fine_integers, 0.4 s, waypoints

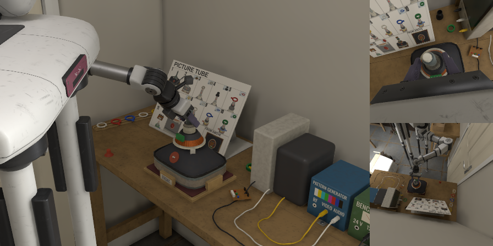R 642 -388 975, 43 -46 -78, -72 -69 0, 54. Base. Camera -714 -422 1635, 90 3 -44, 4 -100 0
64189,-38843,97467,25156,-10732,8869,5366,0,0,0

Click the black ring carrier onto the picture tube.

62086,-36503,104935,25041,-10247,9485,5366,0,0,0
